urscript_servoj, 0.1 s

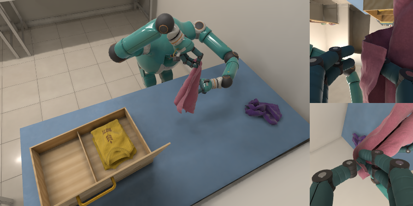R joints 142 80 -63 83 -60 87 16, 532 -179 489, 43 56 -71, -67 -33 -66, 0, tips 0 -2 141, 12 4 144, -12 4 144. L joints 99 38 -55 80 -33 57 20, 479 -145 241, -39 -91 -17, 92 -39 1, 20, tips 0 19 144, 12 -19 146, -12 -18 146. Torso joints 385. Base. Camera 946 -669 1030, -48 32 -82, 49 87 5
servoj([2.4745, 1.3883, -1.0926, 1.4399, -1.0520, 1.5138, 0.2761]) # right
rq_move(255) # right
set_thumb([0.000, -0.002, 0.141]) # right
set_index([0.012, 0.004, 0.144]) # right
set_middle([-0.012, 0.004, 0.144]) # right
servoj([1.7234, 0.6631, -0.9537, 1.3958, -0.5786, 1.0012, 0.3498]) # left
rq_move(215) # left
set_thumb([0.000, 0.019, 0.144]) # left
set_index([0.012, -0.019, 0.146]) # left
set_middle([-0.012, -0.018, 0.146]) # left
set_torso([0.385])
set_base([0.000, 0.000, 0.0000])

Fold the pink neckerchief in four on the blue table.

servoj([2.4742, 1.3884, -1.0924, 1.4396, -1.0516, 1.5137, 0.2748]) # right
set_thumb([0.000, 0.017, 0.129]) # right
set_index([0.012, -0.012, 0.136]) # right
set_middle([-0.012, -0.011, 0.136]) # right
rq_move(242) # left
set_thumb([0.000, 0.013, 0.143]) # left
set_index([0.012, -0.014, 0.144]) # left
set_middle([-0.012, -0.013, 0.144]) # left
